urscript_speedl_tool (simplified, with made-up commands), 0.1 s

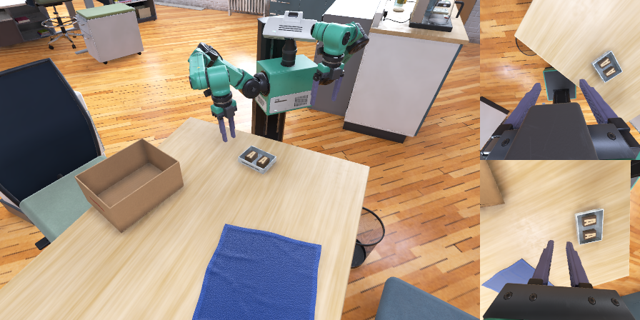R -43 622 827, 11 99 -3, 80 -7 60, 25. L 309 532 932, 0 100 0, -94 0 -34, 80. Camera 1551, 0 67 75, 100 0 0

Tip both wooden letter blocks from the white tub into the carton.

right: speedl(in_tool([-0.028, 0.118, 0.135, 0.03, 0.02, -0.60]), a=5)
right: rq_move(214)
left: speedl(in_tool([0.000, 0.000, 0.000, 0.00, 0.00, 0.00]), a=5)
left: rq_move(0)
